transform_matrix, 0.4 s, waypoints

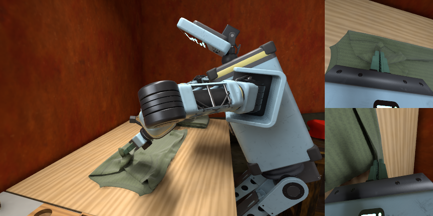R 566 -253 46, 55 1 -84, 84 0 55, 4. L 512 245 70, 72 0 -69, -1 -100 0, 3. Base. Camera 145 919 427, 29 -93 -21, -95 -30 1
right matrix: -0.002 0.837 0.547 0.566 1.000 -0.003 0.009 -0.253 0.009 0.547 -0.837 0.046; gripper: 0.004
left matrix: 0.689 -0.006 0.724 0.512 -0.007 -1.000 -0.001 0.245 0.724 -0.004 -0.689 0.070; gripper: 0.003
base: 0.000 0.000 0.000

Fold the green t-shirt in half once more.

right matrix: -0.002 0.812 0.584 0.561 1.000 -0.003 0.006 -0.253 0.007 0.584 -0.812 0.040; gripper: 0.002
left matrix: 0.676 -0.003 0.737 0.491 -0.008 -1.000 0.002 0.245 0.737 -0.007 -0.676 0.045; gripper: 0.001
base: -0.001 0.000 0.000
